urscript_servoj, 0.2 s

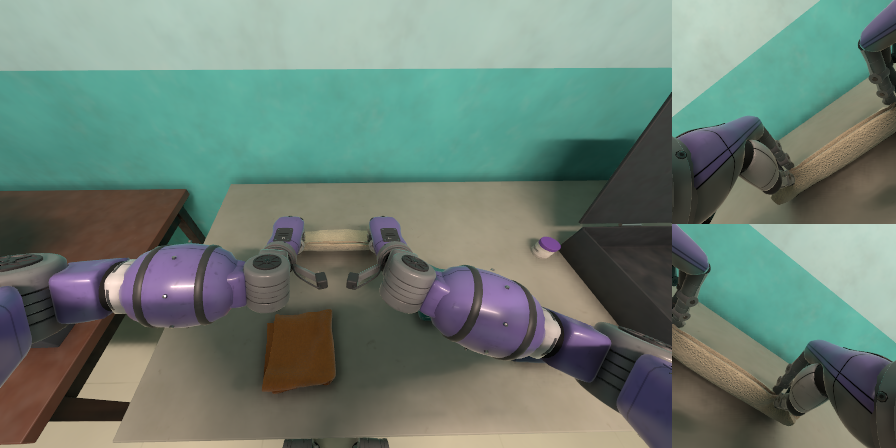R joints 56 40 -66 123 -15 -76 75, 499 -94 70, 43 0 -90, 90 0 43, 0, tips 14 37 125, 23 52 126, 3 51 126, -13 47 122. L joints 81 43 -94 123 -9 -81 95, 498 92 71, 42 1 -91, -91 0 -42, 1, tips 15 -36 125, 22 -53 126, 4 -51 126, -13 -48 122. Torso joints 440. Base. Head 0 49. Camera 161 0 521, 66 0 -75, 0 -100 0
servoj([0.9747, 0.6971, -1.1445, 2.1421, -0.2580, -1.3237, 1.3009]) # right
rq_move(255) # right
set_thumb([0.014, 0.037, 0.125]) # right
set_index([0.023, 0.052, 0.126]) # right
set_middle([0.003, 0.051, 0.126]) # right
set_ring([-0.013, 0.047, 0.122]) # right
servoj([1.4131, 0.7462, -1.6474, 2.1420, -0.1594, -1.4121, 1.6542]) # left
rq_move(252) # left
set_thumb([0.015, -0.036, 0.125]) # left
set_index([0.022, -0.053, 0.126]) # left
set_middle([0.004, -0.051, 0.126]) # left
set_ring([-0.013, -0.048, 0.122]) # left
set_torso([0.440])
set_base([0.000, 0.000, 0.0000])
set_head([0.0012, 0.8517])

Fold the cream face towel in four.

servoj([0.9388, 0.7014, -1.1574, 2.1428, -0.3012, -1.3147, 1.3209]) # right
set_thumb([0.019, 0.068, 0.111]) # right
set_index([0.019, 0.031, 0.116]) # right
set_middle([0.005, 0.042, 0.120]) # right
servoj([1.3791, 0.7494, -1.6615, 2.1440, -0.2015, -1.4150, 1.6706]) # left
rq_move(255) # left
set_thumb([0.019, -0.067, 0.111]) # left
set_index([0.019, -0.031, 0.117]) # left
set_middle([0.005, -0.043, 0.121]) # left
